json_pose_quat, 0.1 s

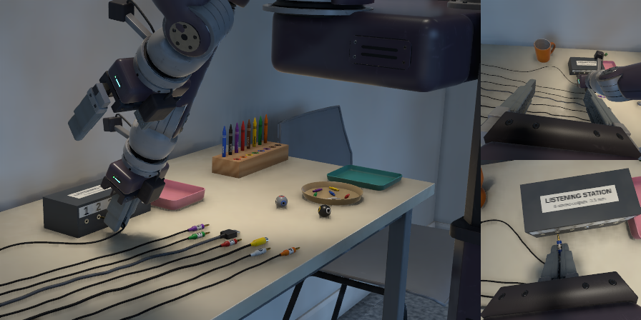R 453 175 29, 50 -1 -87, 13 -99 8, 7. L 304 303 233, 77 -6 -64, -8 -100 0, 94. Camera -482 948 447, 63 -73 -25, -75 -66 2
{"right": {"position": [0.453, 0.175, 0.029], "rotation": [0.022, 0.963, 0.072, 0.258], "gripper": 0.007}, "left": {"position": [0.304, 0.303, 0.233], "rotation": [0.018, 0.904, -0.037, 0.425], "gripper": 0.094}}

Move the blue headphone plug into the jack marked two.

{"right": {"position": [0.459, 0.176, 0.029], "gripper": 0.000}}
